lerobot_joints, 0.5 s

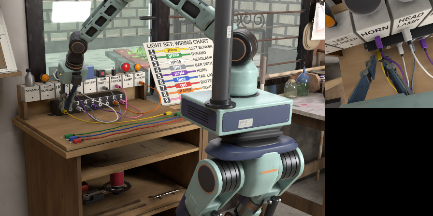R joints -41 50 2 85 -36 27 62, 574 402 69, 43 8 -90, 16 -99 -1, 19. Torso joints 362. Camera -1146 883 530, 85 -45 -26, -46 -89 1
{"j1.pos": -40.5, "j2.pos": 49.7, "j3.pos": 2.3, "j4.pos": 85.3, "j5.pos": -35.6, "j6.pos": 26.6, "j7.pos": 62.1, "grip.pos": 14, "t1.pos": 362.0}

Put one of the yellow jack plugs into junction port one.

{"j1.pos": -42.7, "j2.pos": 37.5, "j3.pos": 2.2, "j4.pos": 93.0, "j5.pos": -34.0, "j6.pos": 34.4, "j7.pos": 68.6, "grip.pos": 14, "t1.pos": 361.6}
